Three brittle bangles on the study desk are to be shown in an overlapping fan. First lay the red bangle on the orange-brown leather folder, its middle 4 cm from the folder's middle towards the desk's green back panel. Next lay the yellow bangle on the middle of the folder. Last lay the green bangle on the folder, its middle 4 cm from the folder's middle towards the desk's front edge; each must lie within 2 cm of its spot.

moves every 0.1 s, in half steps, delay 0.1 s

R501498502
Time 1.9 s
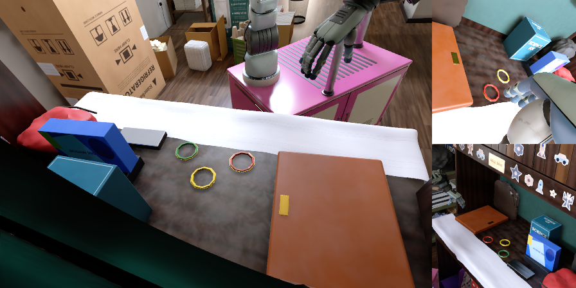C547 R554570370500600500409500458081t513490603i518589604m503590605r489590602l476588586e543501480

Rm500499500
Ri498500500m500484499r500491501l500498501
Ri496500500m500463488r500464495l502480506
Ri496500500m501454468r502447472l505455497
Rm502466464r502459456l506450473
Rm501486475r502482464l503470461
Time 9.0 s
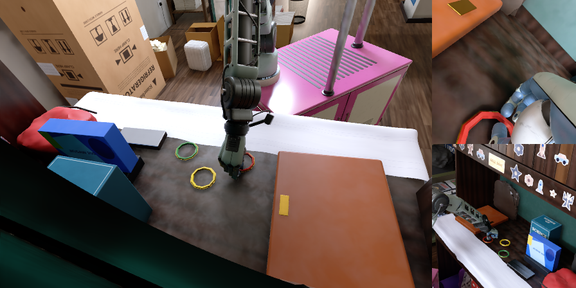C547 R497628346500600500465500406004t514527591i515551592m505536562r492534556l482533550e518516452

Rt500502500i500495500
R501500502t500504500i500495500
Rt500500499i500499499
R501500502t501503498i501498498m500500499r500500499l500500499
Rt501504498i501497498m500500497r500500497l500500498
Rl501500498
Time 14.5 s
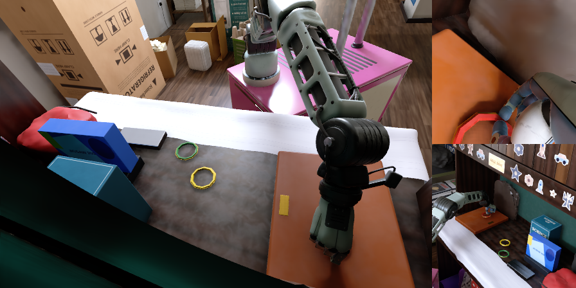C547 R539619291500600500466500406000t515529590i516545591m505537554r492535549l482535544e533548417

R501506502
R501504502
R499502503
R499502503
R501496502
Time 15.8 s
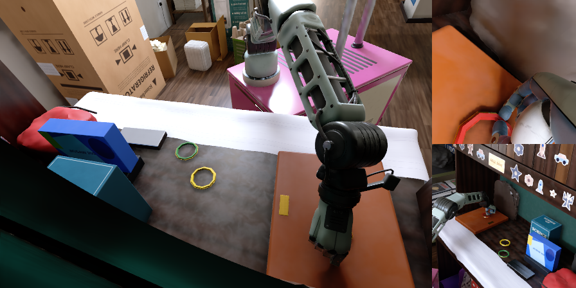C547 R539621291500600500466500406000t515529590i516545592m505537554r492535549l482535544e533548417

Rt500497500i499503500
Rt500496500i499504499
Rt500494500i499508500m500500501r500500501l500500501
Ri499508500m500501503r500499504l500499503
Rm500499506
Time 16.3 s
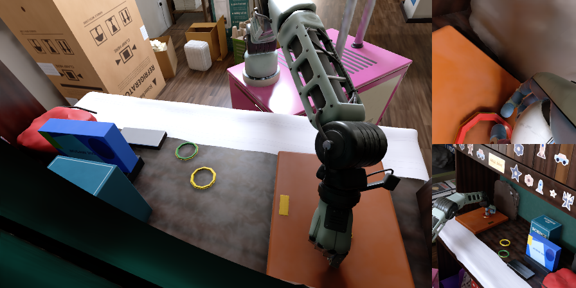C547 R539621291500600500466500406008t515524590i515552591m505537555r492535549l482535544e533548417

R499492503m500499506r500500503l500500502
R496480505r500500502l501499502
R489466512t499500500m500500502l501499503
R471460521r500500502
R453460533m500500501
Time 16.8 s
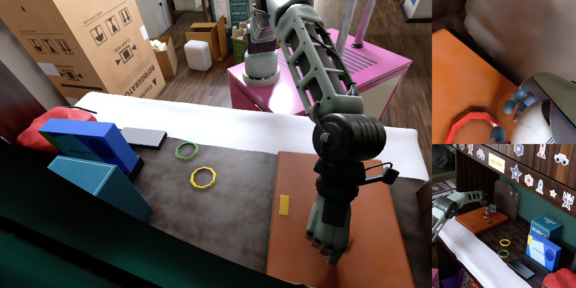C547 R537616292500600500466500406012t515522590i514556591m505537562r492534554l483533549e532546418

R434466545r500500501l500500501
R420470553r500499501
R413478557
R412486560500502500500
R408492560
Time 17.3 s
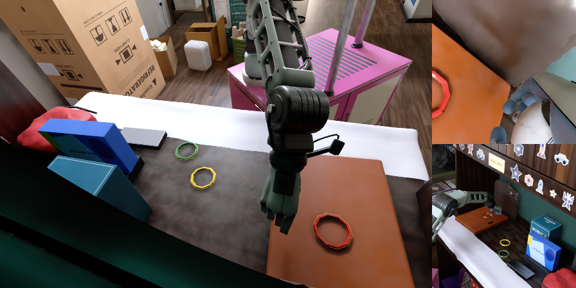C547 R516609305500600500465500406011t514522590i514556591m505536562r492534556l482533550e522534429

R410496559
R410500559
R410504559
R411510558
R411518558
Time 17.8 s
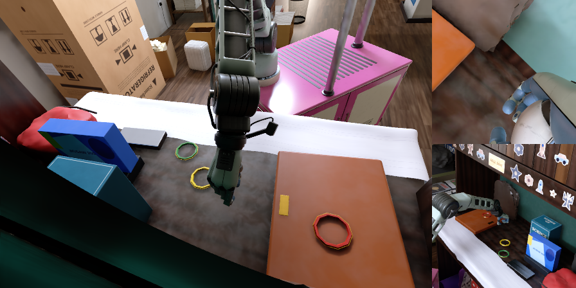C547 R491610321500600500465500406012t514522590i514556591m505536562r492533556l482533550e510525442

R416524555
R423530550
R441534541
R459536529
R476532518
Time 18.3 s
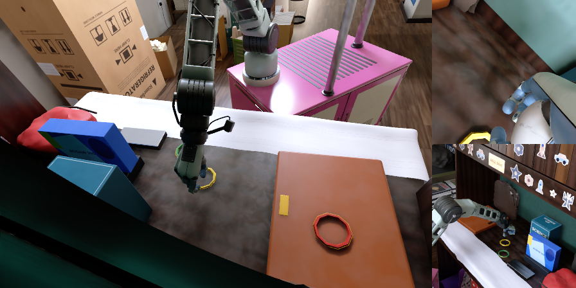C547 R472617332500600500465500406012t514522590i514556591m505536562r492533556l482533550e498523449

R489524509
R498510504
R500502500498500501500
hold
R501496502
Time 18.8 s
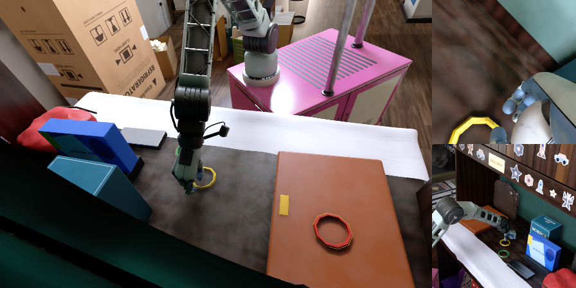C547 R468623335500600500465500406012t514522590i514556591m505536562r492533556l482533550e496524449

hold
R501500502500502500500
R500504500
R500506500
R502506499
R503506501
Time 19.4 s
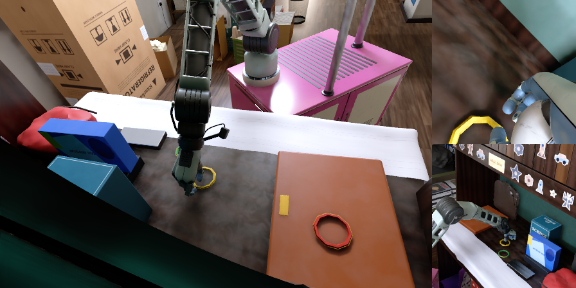C547 R468625334500600500464500407012t514522590i514556591m505536562r492533556l482533550e496525448

R501506502
R501506502
R503506501
R501506502
R501508502
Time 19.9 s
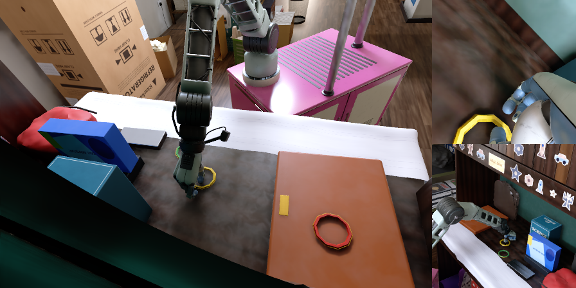C547 R468627334500600499464499407012t514522590i514556591m505536562r492533556l482533550e496525447

R501506502
R501506502
R501496502
hold
hold
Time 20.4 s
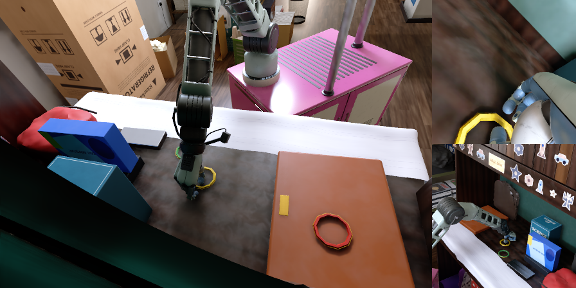C547 R468628334500600499464499407011t514522590i514556591m505536562r492533556l482533550e496526446

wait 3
Rt500505500i500495500
hold
Ri501495500
Ri501495500
Ri500495500
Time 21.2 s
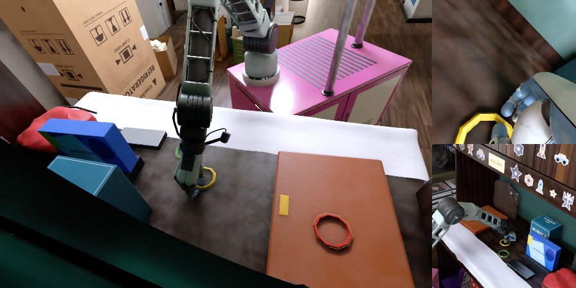C547 R468628334500600500464500407005t514527590i515552591m505536562r492533556l482533550e496526446

Rt500502500i500495500
Ri500495500
Rt501504500i501495500
R499498503t500500499i500499499
R499500503t501503498i501498498m500500499r500500498l500500499
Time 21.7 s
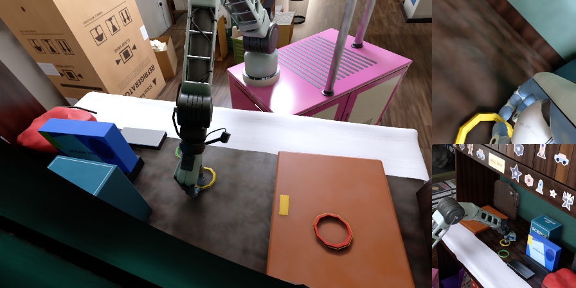C547 R468628334500600499464499407000t514529591i516545592m505536562r492533556l482533550e496526446

Rt501504497i501497497m500500497l500500498
Rt501505498i501496498r500500497
Rt500504499m500500497l501500498
R503498501m500500497r500500498l501500498
R503500501r500500498l500500498
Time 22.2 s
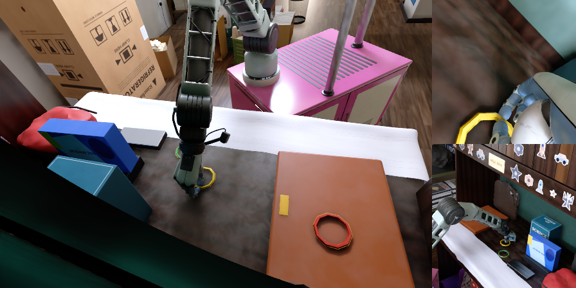C547 R468628334500600499464500407000t515529590i516545591m505537559r492533553l483533548e496526446

Rm500500497r500500498l500500498
hold
Ri500497499r499501498l500501498
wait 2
R503486501t501504499m500501499r500501499l500501499
R509474499
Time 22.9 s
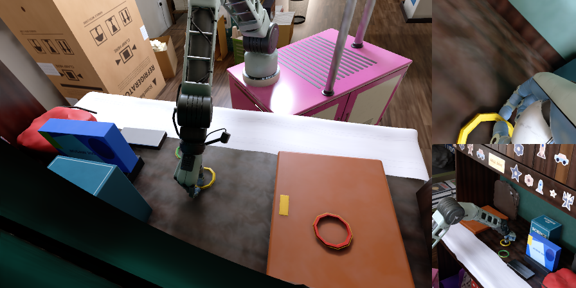C547 R468628334500600500464500407000t514529590i516545591m505537555r491534549l482534544e496526446

R520464494
R532460486
R548458478
R562460471
R576464467498500501500
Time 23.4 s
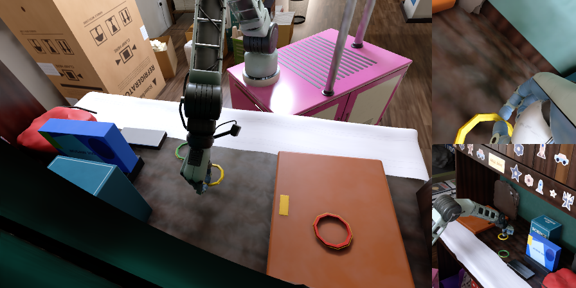C547 R477619330500600500464500407000t515530590i516545592m505538554r492535548l482535544e501523447

R586468463497500502500
R589472461495500503500
R591476460494500502500
R591480460494498502500
R591484460495498503500
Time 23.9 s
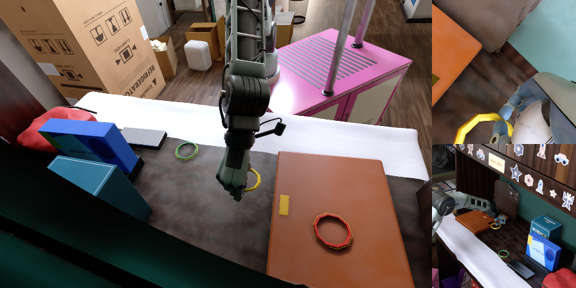C547 R500612319499600496464496407000t515530590i516545592m505538554r492535548l482535544e516523442

R594488460495500503500
R594492460494500502500
R591494460494500502500
R586496460494500502500
R580500465i501495498r500501500
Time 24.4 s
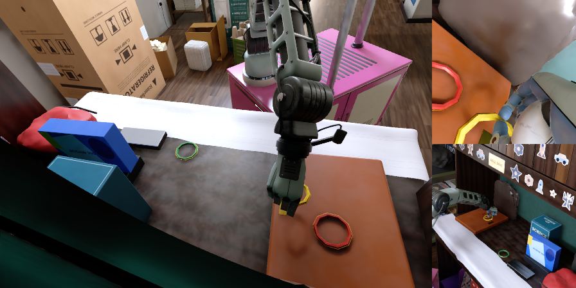C547 R525610308497600491465490407000t515530590i516545592m505538554r492535548l482535544e532527436

R571504470497498502500
R560508475
R546510482
R528512489
R516512495
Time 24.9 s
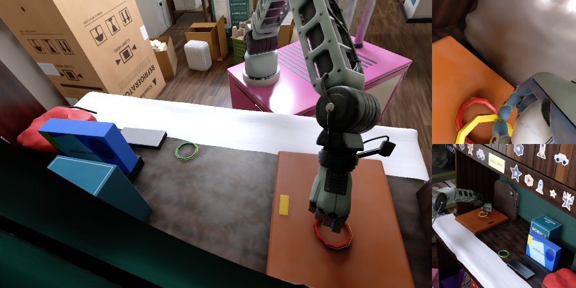C547 R541613300496599489466488407000t515529590i517545592m505538554r492536548l482535544e542533429

R506506498
R504498502
hold
hold
hold
R501500502
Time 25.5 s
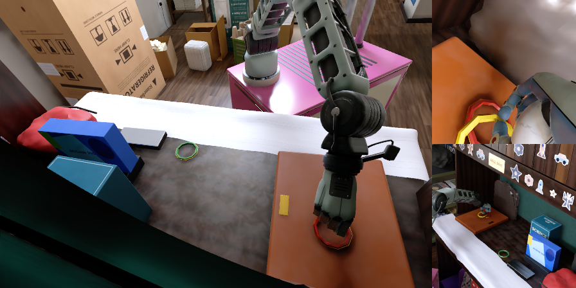C547 R542614300496599489466488407000t515529590i517545592m505538554r492536548l482535544e544534428

R501506502
R499508503499502498500
R499506503
R499506503
R499508503
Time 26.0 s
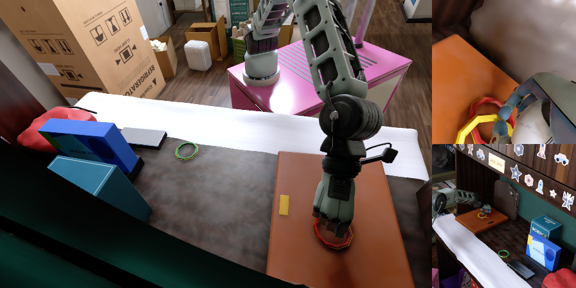C547 R542616300496599489465488407000t515529590i517545592m505538554r492536548l482535544e544535428

R499506503
R501502502
hold
hold
hold
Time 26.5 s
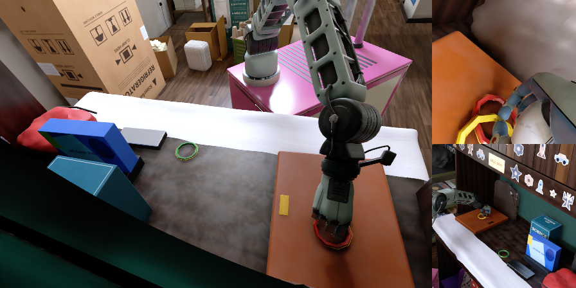C547 R542618300496599489465488407000t515529590i517545592m505538554r492536548l482535544e545536427

Rt501502499i500498498
Rt499500500i500499500
Rt500498500i500502500
Rt500497500i500503500
Rt500496500i500504500
Rt500493500i499510500m500500502r500500501l500500501
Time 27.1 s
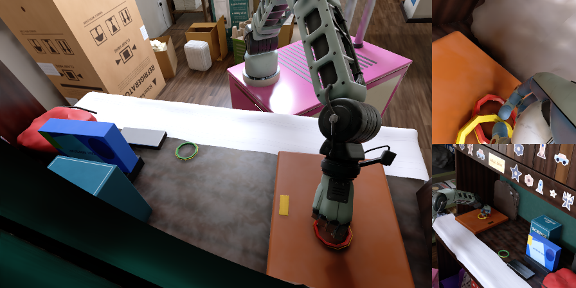C547 R542618300496599489465488407002t514527591i516547592m505538554r492536548l482535544e545536427

Rt500496500m500499504r500500503l500498502
Ri499506499m500500505r500498505l500499502
Ri499502499m500500505
Rm500500504r500500502l500500501
Rr500500502l500500501
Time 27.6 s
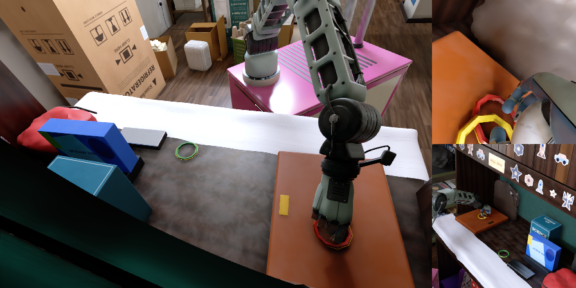C547 R542618300496599489465488407012t514522590i515556591m505537560r492534553l482534546e545536427

Rl500500501
Rl500500501
Rr500500501l500500501
Rl500500501
R497490507l501500501
R492476510l501499502
R478466517l501499502
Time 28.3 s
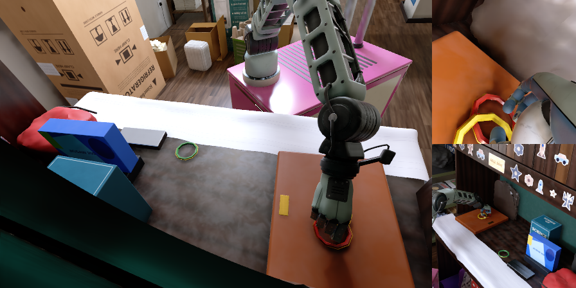C547 R541617300496599489465488407012t514522590i515557591m505537562r492534555l482533548e544535428

R460462531
R445466543
R427470553502500499500
R417478559504500499500
R413484564
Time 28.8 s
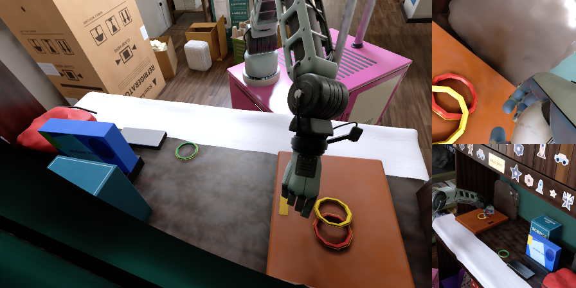C547 R527609310496599490465489407012t514522590i515557591m505537562r492534555l482532550e537526436

R415488563503498498500
R413492564505498497500
R410496564506500498500
R413498564504500499500
R415502563504500499500
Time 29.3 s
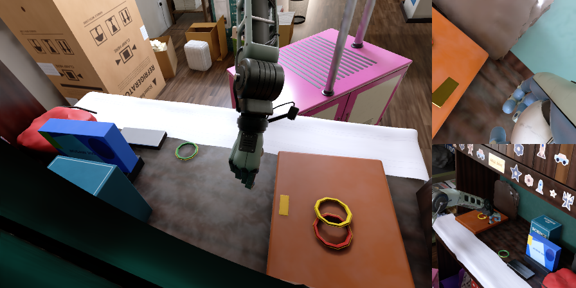C547 R502607327498600494465493406012t514522590i515557591m505537562r492534555l482532550e522517448

R412506562504500499500
R412506562503500498500
R412510562503500498500
R415514563504500499500
R416516562504500499500
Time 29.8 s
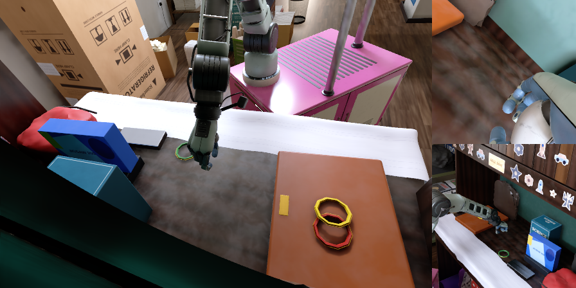C547 R478610344499600497465497406012t514522590i515557591m505537562r492534555l482532550e507513459

R417522559503500498500
R424526555503500498500
R434532548
R450534537
R467532526
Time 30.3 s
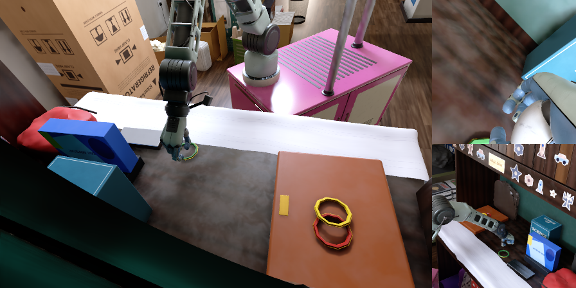C547 R459617358500600500465500406012t514522590i515557591m505537562r492534555l482532550e493514467

R483526514
R492516505
R499508503
hold
R503498501
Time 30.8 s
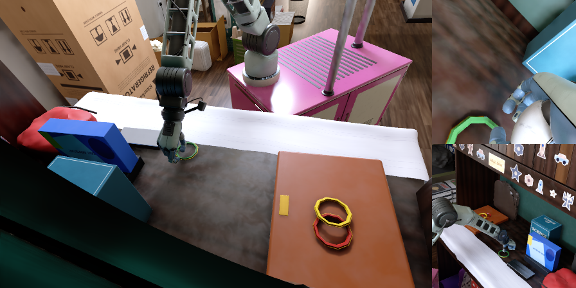C547 R454623361500600500465500406012t514522590i515557591m505537562r492534555l482532550e488516467

hold
hold
hold
R502498499
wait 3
R503500501
R503504501
R504506502
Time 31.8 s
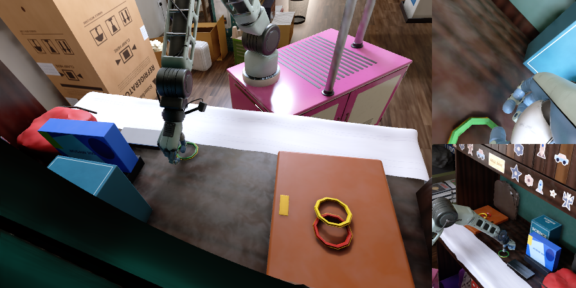C547 R454624361500600500465500406012t514522590i515557591m505537562r492534555l482532550e489516467

R504508502
R503508501
R501508502
R501506502
R501506502
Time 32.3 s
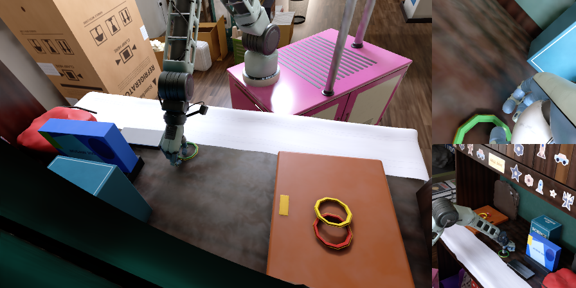C547 R454627361500600500465500406012t514522590i515557591m505537562r492534555l482532550e488517466

R503506501
R503506501
R501506502
R501496502
R501496502
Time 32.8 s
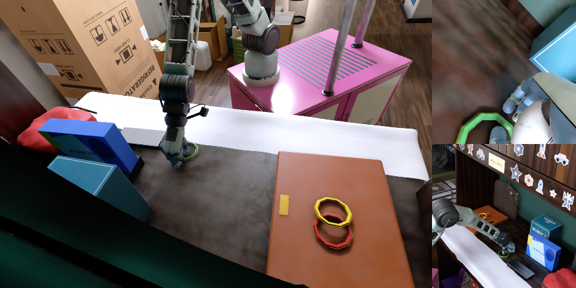C547 R454628361500600500465500406012t514522590i515556591m505537562r492534555l482532550e488518465

hold
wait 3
Rt500504500i500496501
Rt500505500
Ri500495500
Ri500495500
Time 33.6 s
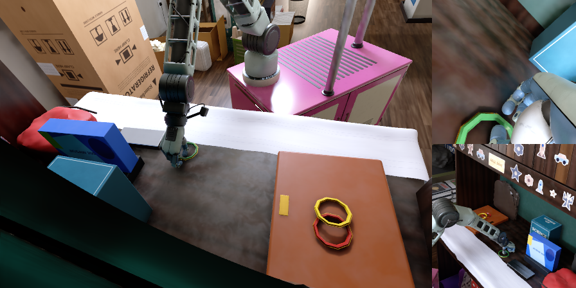C547 R454628361500600500465500406008t514525590i515554592m505537562r492534555l482532550e488517465

Rt500501500i501495500
Rt500501500i501495500
Rt500502500i501495500
Rt500503500i500495500
Rt500501500i500499500
